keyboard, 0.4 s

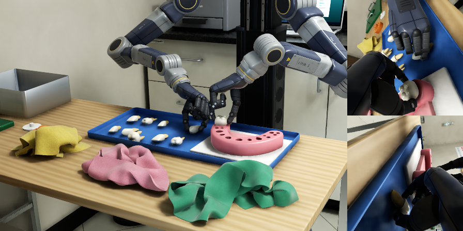R 42 540 1426, -18 77 -62, 92 -9 -37, 15, tips 15 26 124, 15 68 125, 6 43 74, -10 40 66, -21 40 60. L 117 488 1354, -15 97 -20, 92 6 -40, 19, tips 15 -22 124, 15 -68 125, 6 -45 62, -10 -42 56, -22 -42 51. Base. Camera 560, -1 33 94, 100 4 0

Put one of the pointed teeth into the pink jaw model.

R> r6 x4 thumb 0 1 0 index 0 -3 0 little 0 -1 0 L> r12 z4 thumb -1 13 2 index -1 -12 2
